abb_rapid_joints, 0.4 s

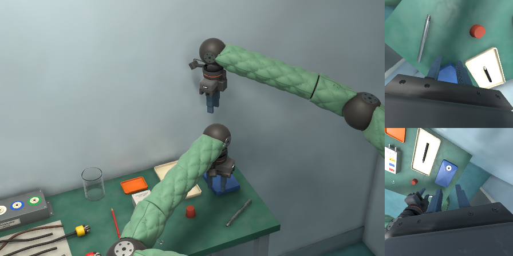R joints 104 -3 -82 46 95 -105 -168, 932 186 288, 0 0 -100, 64 -77 0, 32. L joints 88 51 -80 108 90 -97 10, 758 253 92, 4 -1 -100, 73 68 2, 35. Torso joints 539. Camera -558 855 1364, 76 -30 -58, -38 -92 -2
T_ROB_R: MoveAbsJ [104.1,-3.4,-81.8,46.5,95.2,-104.5,-167.9], vmax, fine, tool0;
T_ROB_R: g_MoveTo 32.3;
T_ROB_L: MoveAbsJ [88.0,51.5,-79.7,108.1,89.5,-96.7,9.5], vmax, fine, tool0;
T_ROB_L: g_MoveTo 35.1;
Set_torso [539.3];

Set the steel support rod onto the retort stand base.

T_ROB_R: MoveAbsJ [104.1,-3.5,-81.8,46.3,95.2,-104.5,-168.0], vmax, fine, tool0;
T_ROB_L: MoveAbsJ [85.9,50.1,-80.0,115.7,89.9,-97.1,6.9], vmax, fine, tool0;
